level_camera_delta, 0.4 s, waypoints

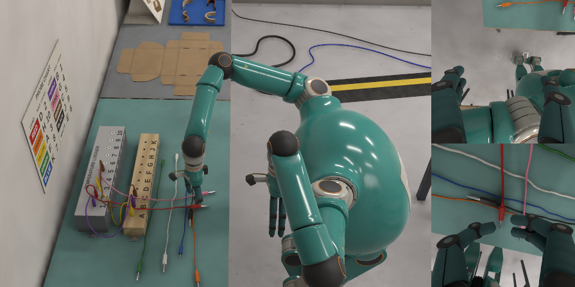R -69 1385 1208, -1 100 1, -32 -1 95, 22, tips 0 -20 130, 12 19 131, -12 19 131. L 161 1099 912, 0 100 0, 4 0 100, 126, tips 0 75 145, 12 -74 147, -12 -74 147. Base. Camera 1449, 0 69 73, 100 0 0

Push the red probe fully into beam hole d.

R493501492499518498501t500500500i500500500m500500500 L500500500500500500500 B500500500
